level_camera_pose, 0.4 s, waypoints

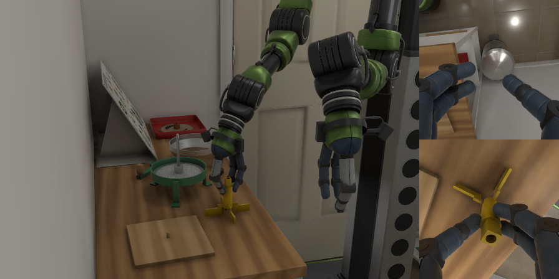R 38 494 1038, 0 100 0, 66 0 75, 12, tips 0 -16 145, 12 12 147, -12 15 147. L 212 360 714, 0 100 0, 4 0 -100, 30, tips 0 24 146, 12 -23 147, -12 -23 147. Base. Camera 569, 0 34 94, 100 1 0
R510624510500600500566500575012t500500500i500500500m500500500 L553590429500600500504500400030t500500500i500500500m500500500 B500500500

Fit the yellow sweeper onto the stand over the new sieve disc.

R508611511500600500579500561000t500510496i500492497m500492497
